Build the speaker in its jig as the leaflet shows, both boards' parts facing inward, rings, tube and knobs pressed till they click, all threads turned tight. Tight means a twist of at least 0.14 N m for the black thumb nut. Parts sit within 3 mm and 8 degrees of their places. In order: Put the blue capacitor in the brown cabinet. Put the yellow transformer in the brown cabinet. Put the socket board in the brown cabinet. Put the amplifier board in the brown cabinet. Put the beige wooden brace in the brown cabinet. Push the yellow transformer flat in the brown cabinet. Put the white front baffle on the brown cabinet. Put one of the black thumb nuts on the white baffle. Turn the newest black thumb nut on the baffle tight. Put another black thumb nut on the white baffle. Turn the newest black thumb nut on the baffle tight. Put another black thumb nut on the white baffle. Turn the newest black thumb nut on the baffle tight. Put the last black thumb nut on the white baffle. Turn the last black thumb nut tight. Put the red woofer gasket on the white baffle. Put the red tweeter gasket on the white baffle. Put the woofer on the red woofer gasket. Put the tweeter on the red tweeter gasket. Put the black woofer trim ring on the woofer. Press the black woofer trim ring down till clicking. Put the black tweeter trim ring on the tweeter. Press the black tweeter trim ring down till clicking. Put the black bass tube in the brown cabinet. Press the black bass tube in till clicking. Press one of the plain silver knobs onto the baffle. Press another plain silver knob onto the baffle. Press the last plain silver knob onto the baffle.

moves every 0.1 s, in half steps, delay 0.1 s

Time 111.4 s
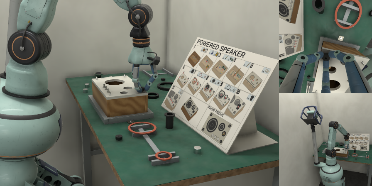C518 R502585538503600501400503496016t500485646i515509646m487509646e439463549

Ri488496495m513491493
Rt500510496i486495494m515490492
Ri485494493m516490491
Rt500508497i489496495m512492494
R500500500t500503498i496499498m504497498
R500498500500492500500t500499500i501501500m499500500
R501498498500450500500t500497500i503502500m497501500
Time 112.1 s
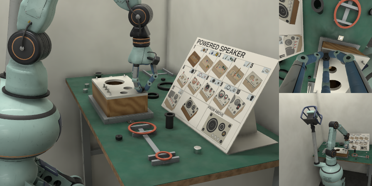C518 R502585538502600501400502495018t500485646i516510647m486510647e439463549

R501498498500406500500t500495500i504502500m496502500
R500500500499386502500
R500500500499384502500i501501500
R500500500500380500500t500498500m499501500
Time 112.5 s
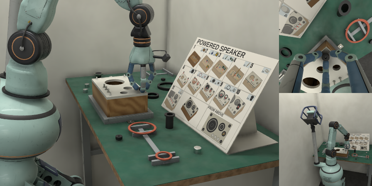C518 R502585538500600501433501426026t500480646i519512647m483511647e440463549

R498500499500380500500i500499500m499500500
R498500499498380499500i500499500
R500500500499382497500t500499500
R500500500501384498500
